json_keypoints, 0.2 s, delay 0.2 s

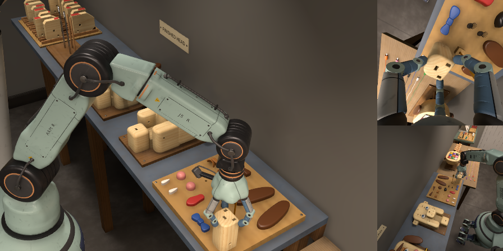R 409 -285 103, 1 0 -100, 99 13 1, 60, tips 0 -37 146, 33 19 147, -34 19 147. Base. Camera -16 -933 957, 35 73 -59, 91 -42 2
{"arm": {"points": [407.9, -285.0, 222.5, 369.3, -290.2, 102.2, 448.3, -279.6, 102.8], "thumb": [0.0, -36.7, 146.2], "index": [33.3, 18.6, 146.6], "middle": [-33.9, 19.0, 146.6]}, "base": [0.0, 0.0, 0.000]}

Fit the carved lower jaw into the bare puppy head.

{"arm": {"points": [407.9, -284.9, 232.7, 377.1, -289.0, 112.5, 440.4, -280.5, 112.9], "thumb": [0.0, -15.3, 138.5], "index": [5.3, 3.6, 134.6], "middle": [-4.8, 2.9, 133.8]}}
